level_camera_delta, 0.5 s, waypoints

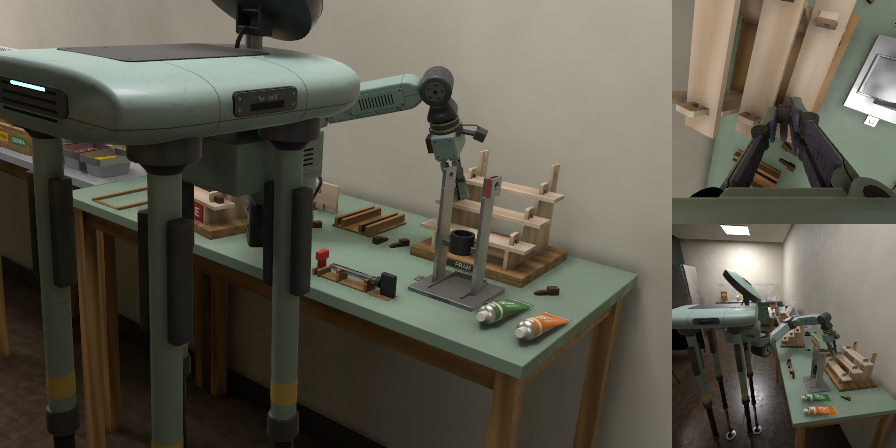R 300 425 1620, 32 93 17, -32 28 -90, 15. Base. Camera 594, 2 31 95, 100 -6 0

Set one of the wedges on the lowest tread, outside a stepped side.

R608521409486523508485 B500500500
